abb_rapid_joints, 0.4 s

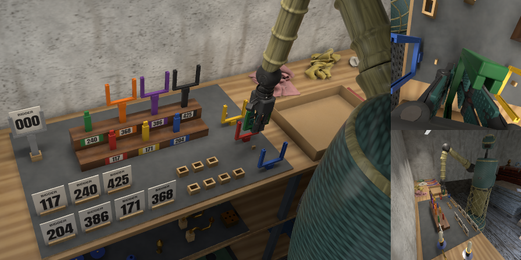R joints 134 31 -22 121 -32 -6 116, 496 -529 135, 1 0 -100, 85 -52 1, 17. Torso joints 830. Base. Camera 152 632 1121, 35 -67 -66, -85 -52 8
MoveAbsJ [134.0,30.6,-22.1,121.1,-32.1,-5.7,116.3], vmax, fine, tool0;
g_MoveTo 17.5;
Set_torso [830.1];
Set_base [0.0,0.0,0.0];

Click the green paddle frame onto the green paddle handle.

MoveAbsJ [137.7,25.6,-16.1,118.9,-29.1,-14.5,120.4], vmax, fine, tool0;
g_MoveTo 0.0;
